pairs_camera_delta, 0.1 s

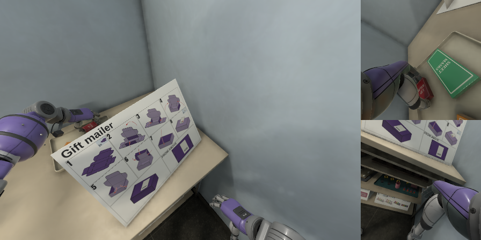R 149 357 501, -13 73 67, -42 -65 63, 96, tips 15 -12 123, 21 105 124, 4 106 126, -13 107 122. L -445 29 692, -24 50 83, -67 53 -52, 54, tips 15 -14 124, 21 -83 125, 4 -83 125, -12 -77 121. Base. Camera 1358, 0 -70 -72

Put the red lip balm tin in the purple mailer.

R: rotation rx=-0.1 ry=+0.0 rz=+0.0 thumb thumb_x=+0 thumb_y=+0 thumb_z=+0 index index_x=+0 index_y=+0 index_z=+0 middle middle_x=+0 middle_y=+0 middle_z=+0 ring ring_x=+0 ring_y=+0 ring_z=+0 | L: position x=+0 y=-8 z=-8 grip=-15 thumb thumb_x=+2 thumb_y=-23 thumb_z=-4 index index_x=+0 index_y=+15 index_z=-1 middle middle_x=+0 middle_y=+8 middle_z=-1 ring ring_x=+0 ring_y=+0 ring_z=+0 | base forward=+0 left=+0 turn_left=+0.0
